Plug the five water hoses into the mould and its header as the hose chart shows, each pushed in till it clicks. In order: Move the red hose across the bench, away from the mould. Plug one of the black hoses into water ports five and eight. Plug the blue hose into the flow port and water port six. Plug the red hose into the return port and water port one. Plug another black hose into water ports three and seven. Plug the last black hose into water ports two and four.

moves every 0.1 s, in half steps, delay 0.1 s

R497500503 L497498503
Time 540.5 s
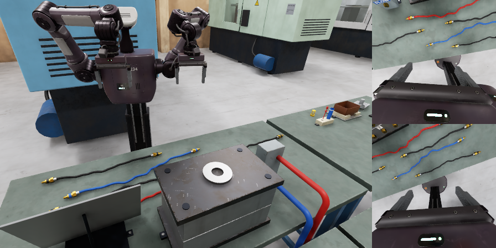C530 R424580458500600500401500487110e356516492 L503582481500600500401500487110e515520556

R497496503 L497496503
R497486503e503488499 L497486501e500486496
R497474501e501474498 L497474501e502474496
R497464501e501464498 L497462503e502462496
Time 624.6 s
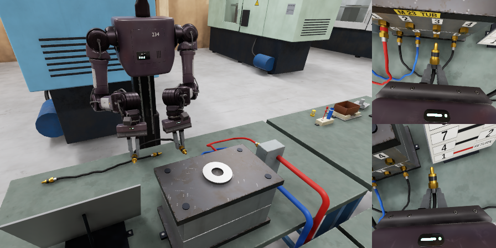C530 R448635412506593465402499480013e390614498 L492635427514596478408504460013e503608523

hold
hold
L501522498501500503500
L503550493505500504500
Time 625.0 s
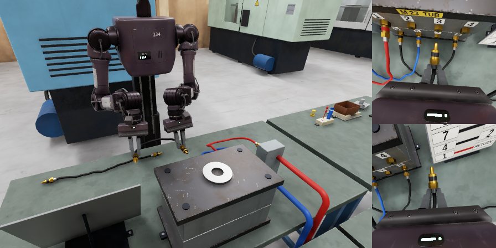C530 R448635413506593465402499480013e390614498 L493635427514596478408504460013e504609523

L507574490506500507500
L507584488505500509500
L508592486504500506500
L507588483503500503500
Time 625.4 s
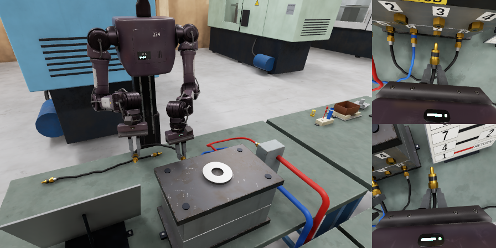C530 R448635413506593465402499480013e390614498 L494652424509598482408501460013e505608522

L509570484501500503500
L508546486
L505524487
L505510489
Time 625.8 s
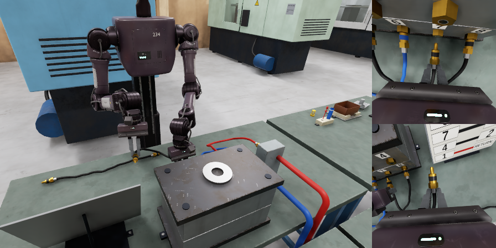C530 R448635413506593465402499480013e390614498 L496666420507598484408500460013e506606519

L507500490
L507496490
L507496488
L506496485
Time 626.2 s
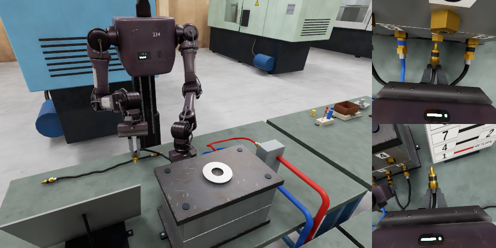C530 R448635413506593465402499480013e390614498 L497667418507598483408500460013e506604516

L506496485498500499500
L510494481496500498500
L515492474494500498500
L514490471
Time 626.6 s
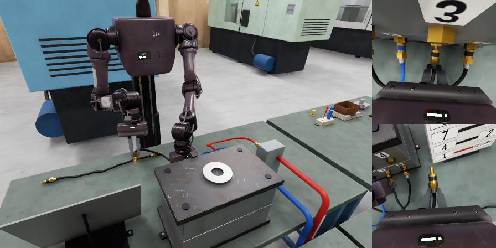C530 R448634413506593464402499481013e390614498 L498667415508598484408501461013e506602512

L516490468492498499500
L517490464488498497500
L516490468
hold
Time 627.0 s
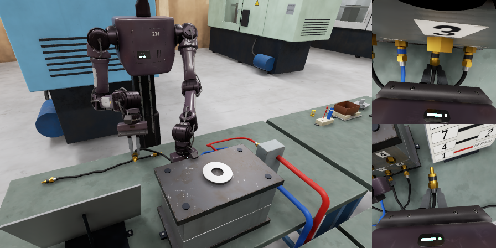C530 R448634413506593464402499480013e390614498 L499667413508598484408501461013e506600510

hold
hold
L507494488496498500511
L503498499500500500500
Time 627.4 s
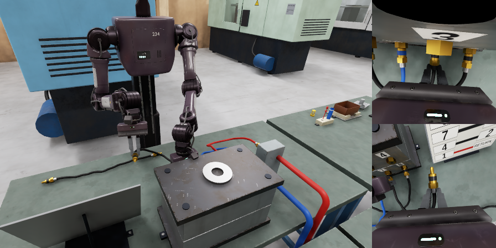C530 R448634413506593464402499480013e391614497 L499667413508598484408501461013e506600510

L501498503
L500498504
hold
L499492506
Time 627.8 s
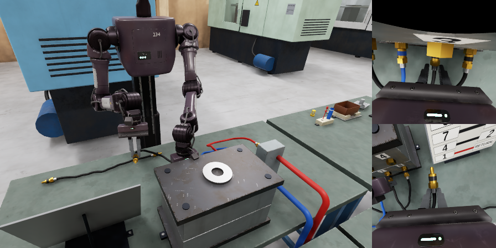C530 R448635412506593465402499480013e390614498 L499668413508598484408501461024e506601511

L504472510
L513450516500498500500
L524432525500496500500
R505498504 L535422535500494500500
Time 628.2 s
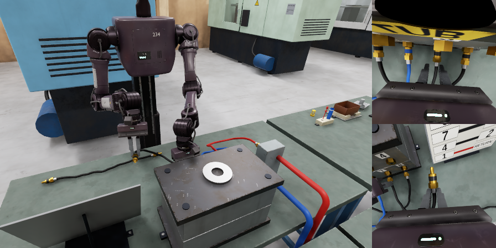C530 R448635413506593465402499480013e390614498 L501660415508598484408501460024e506603513

R525498508502496501500 L544420540500492500500
R549498512504494502500 L548422544500492500500
R574500516506490501500 L555432549498490499500
R587500520507488499500 L562444554497488497500
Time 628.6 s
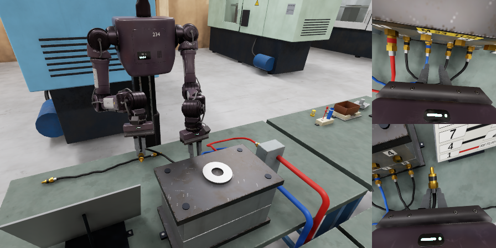C530 R455635414506594467403499477013e392614496 L510643424509598483411501455024e505607520

R595500523508486501500 L568462559497488497500
R595500523507486503500 L575480564497486497500
R593500522506488502500 L576490567495486496500
R589502520507488503500 L572492565495486496500e500512541
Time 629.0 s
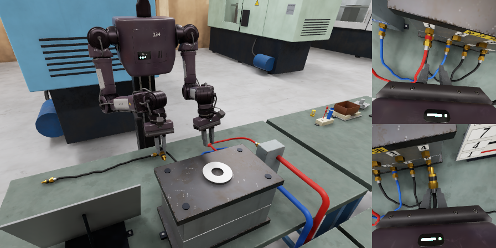C530 R478636419508596474406499467013e407611487 L528636438514597481417501445024e506612533

R584520516507488503500 L559494555496488498500e495508528
R576538511508492501500 L545494543498490499500
R551544502509496499500 L525496524
R528538495
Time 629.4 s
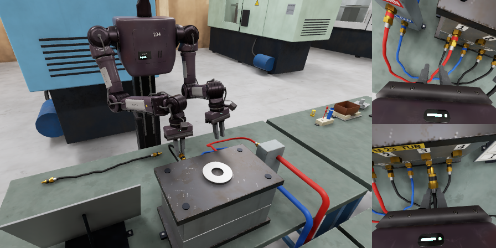C530 R494641421507598480408498461013e416607484 L538635447516597480421500439024e505613538

R511524489503500497500
R504510486
R503502488
R505498489
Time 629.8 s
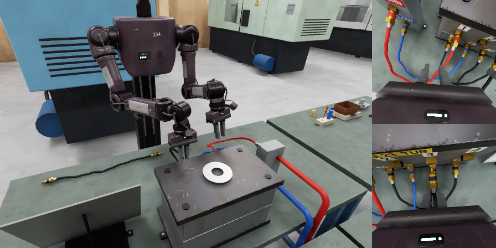C530 R497646418508598483408500461013e421606483 L538635447516597480421501439024e505613538

R505496489498500499500
R504496486
R504496484498500499500
R509494480496500498500
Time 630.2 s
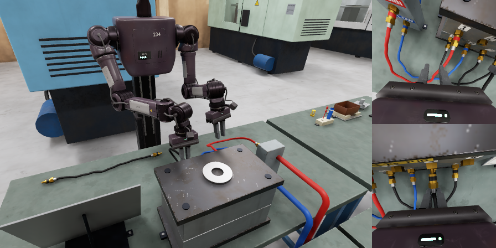C530 R498646416508598482408500461013e423604480 L538635448516597480421501439024e505613538

R511494474494500498500
R513492471493500495500
R514492467
R513492471493500495500
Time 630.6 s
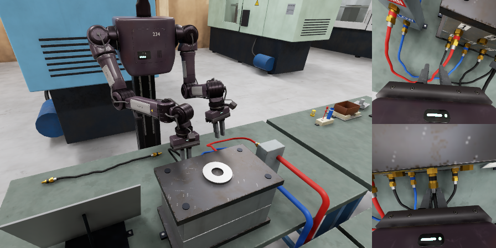C530 R499646414507598482408499461014e424602479 L538634448516597480421501439024e505613538

hold
R511492474
hold
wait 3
L501504492
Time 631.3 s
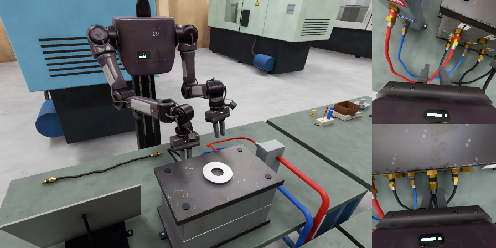C530 R499646413507598482408499460013e425601478 L538634448516597480421501439024e505613538

L503506488
hold
L501504494
hold
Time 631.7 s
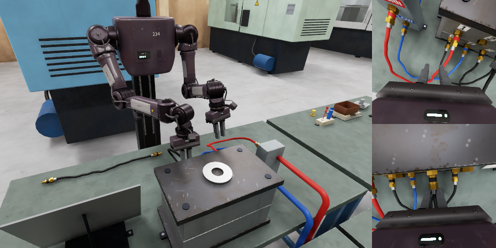C530 R499646413507598482408499460013e425601478 L538635447516597480421501439024e506613537

hold
R507494488495500496511
R503498499498500499500
R501498503
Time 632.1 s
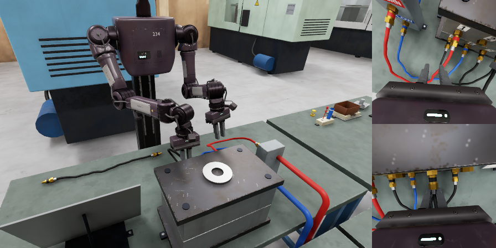C530 R499646413507598483408499461013e425602478 L538635446516597480421501439024e506613537

R498498504
L498496506500500500500
R496492505
R488470503496500498500
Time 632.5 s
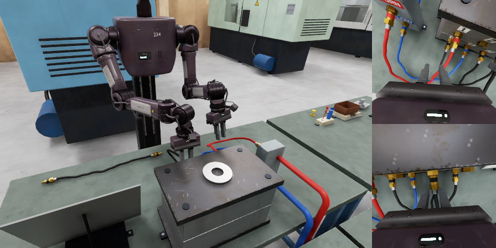C530 R499646413507598482408499460024e424602479 L539635446516597481421501439024e506613537

R475448507496500500500 L497498503
R448444519494504499500 L491498505500496500500
R421454532493512497500 L482498506500490500500
R401474523493522495500 L467498510500484500500
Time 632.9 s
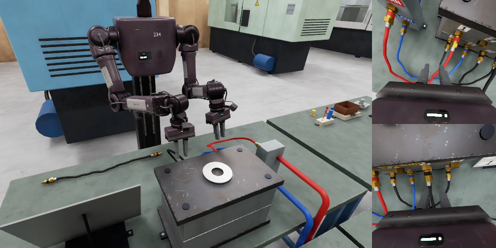C530 R492636416507597477407498463024e419605481 L538635447516597481422501437024e505613538

R392490508497528497500 L457498514500478500500
R388500498499534497500 L453498513502474501500
R388502494501536498500 L453500513501474503500
R388502494500534500500 L453500513501474503500
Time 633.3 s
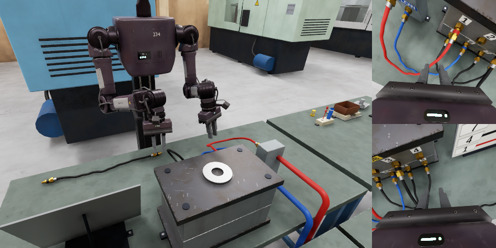C530 R468634417505596474401501484024e403611488 L529635449519597485434501425024e507613541

R389500496500534500500 L453500515501474503500
R390500497500536500500 L453498515498474504500
R390500497500536500500 L453498515496474505500
R389500496499534502500 L453498515494472504500
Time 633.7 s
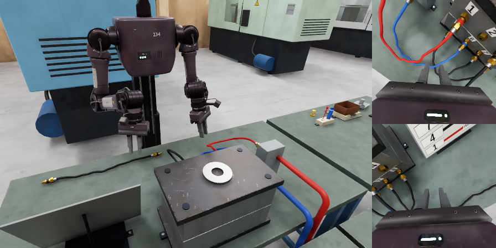C530 R444634416499596473401502511024e391613494 L518635452519597488450499413024e508614543

R390500497499534502500e465500531 L453498513494472504500
R390500497500536500500e471500531 L453500513493474506500
R392500498498536499500e473498528 L451500512492474508500
R390498497497534501500 L451500514492474508500
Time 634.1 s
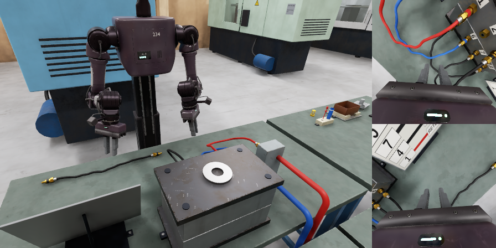C530 R420635415492596474407502537024e382613502 L508635454518597487470493405024e510614545

R390500497499534502500 L453498515492474508500
R392500498500534500500 L453498513494474508500
R397500497498534499500 L456500512497476507500
R412498497498530499500 L460500511498480506500
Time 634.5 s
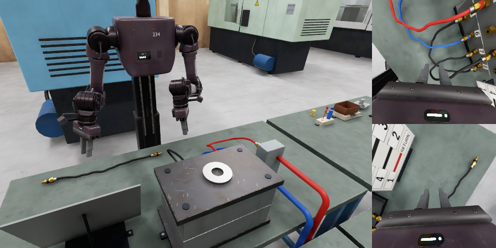C530 R396635414486596477420503560024e378613507 L497635457515598486490487401024e510614547

R433498500498522499500 L470498509498484504500
R462498501500512500500 L486498507500490504500
L498500506
hold
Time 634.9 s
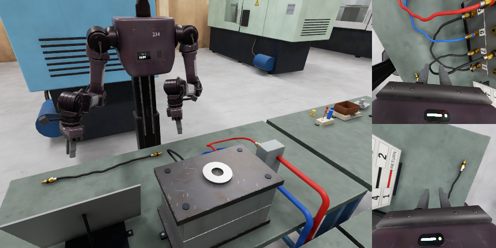C530 R383635413484596478429504570024e378613509 L492635458514598487500487401024e510614546

hold
hold
hold
L500498504
L499496508
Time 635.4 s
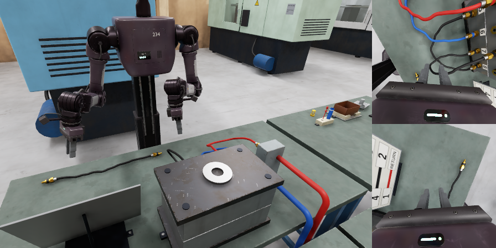C530 R383635413483596478429504570024e378613509 L492635458514598487500487401024e510614546

L501496509
hold
hold
L501498503
hold
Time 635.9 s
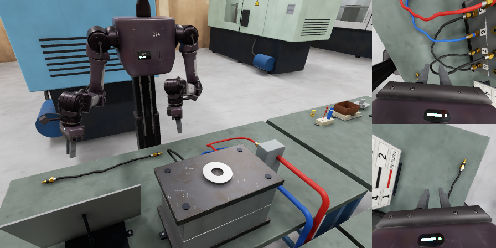C530 R383635413483596478429504570024e378613509 L492635459514598487500487401024e510614547

B500498500
B500489500
B500476500
R494502499 B500464500
B500456500
